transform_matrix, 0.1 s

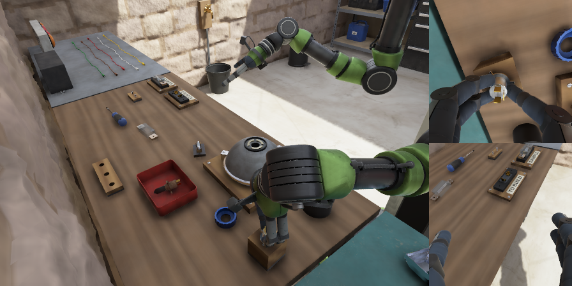R 530 -430 164, 62 -44 -65, -57 -82 0, 126, tips 0 -75 146, 12 74 147, -12 74 147. L 628 200 84, -1 0 -100, 4 -100 0, 12, tips 0 15 145, 12 -15 146, -12 -14 146. Camera 782 540 589, -13 -79 -59, -98 21 -7
right matrix: 0.531 -0.573 0.624 0.530 -0.368 -0.819 -0.440 -0.430 0.764 0.004 -0.646 0.164; gripper: 0.126; thumb: 0.000 -0.075 0.146; index: 0.012 0.074 0.147; middle: -0.012 0.074 0.147
left matrix: 0.999 0.035 -0.005 0.628 0.035 -0.999 -0.002 0.200 -0.005 0.001 -1.000 0.084; gripper: 0.012; thumb: 0.000 0.015 0.145; index: 0.012 -0.015 0.146; middle: -0.012 -0.014 0.146

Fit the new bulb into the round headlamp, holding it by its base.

right matrix: 0.530 -0.573 0.624 0.530 -0.368 -0.819 -0.439 -0.430 0.764 0.003 -0.646 0.164
left matrix: 0.977 0.215 -0.002 0.628 0.215 -0.977 0.000 0.200 -0.002 -0.001 -1.000 0.087; gripper: 0.000; thumb: 0.000 0.006 0.141; index: 0.012 -0.008 0.144; middle: -0.012 -0.006 0.143
